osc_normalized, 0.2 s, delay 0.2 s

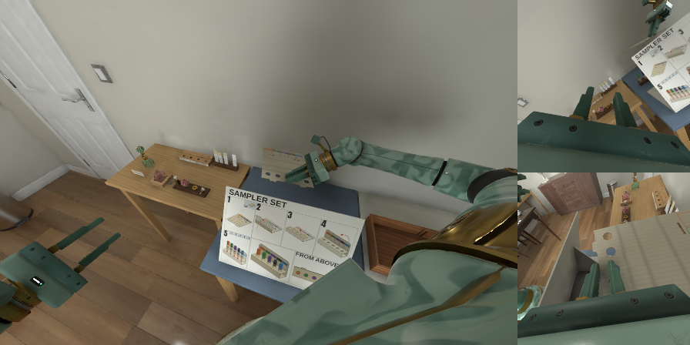R 422 -326 258, 37 75 -55, 85 -51 -12, 17. L 418 171 345, 59 -80 -13, -58 -31 -75, 36. Base. Head -28 45. Camera 108 -38 698, 62 -33 -71, -47 -88 0

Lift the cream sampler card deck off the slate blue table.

[0.061, 0.178, 0.171, -0.052, -0.019, 0.126, 0.74, 0.062, -0.261, 0.082, 0.138, -0.202, -0.246, 0.35, 0.000, 0.000, 0.000, 0.000, 0.000]
